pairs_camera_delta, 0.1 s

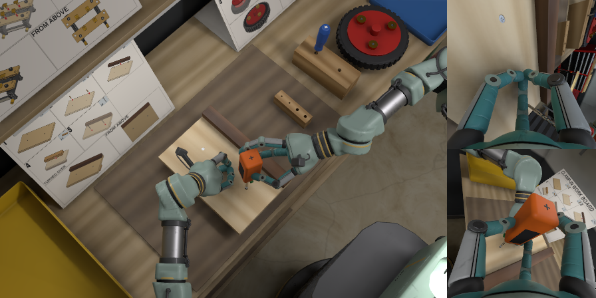R 69 43 1172, -91 31 28, -21 -91 35, 58, tips 0 -19 142, 36 31 148, -29 34 147. L 7 51 1344, 49 -21 85, 22 -91 -35, 0, tips 0 12 146, 4 0 143, -9 -1 146. Base. Camera 1345, 0 -37 -93

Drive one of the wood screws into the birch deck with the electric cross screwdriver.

R: position x=-2 y=+2 z=+12 rotation rx=-0.1 ry=+1.1 rz=+0.5 grip=-15 thumb thumb_x=+0 thumb_y=+28 thumb_z=-18 index index_x=-12 index_y=-22 index_z=-3 middle middle_x=+6 middle_y=-23 middle_z=-2 | L: position x=+0 y=+2 z=+5 rotation rx=-0.3 ry=+0.4 rz=-0.2 grip=-1 thumb thumb_x=+0 thumb_y=-2 thumb_z=+0 index index_x=+0 index_y=-5 index_z=+1 middle middle_x=+3 middle_y=+1 middle_z=-1
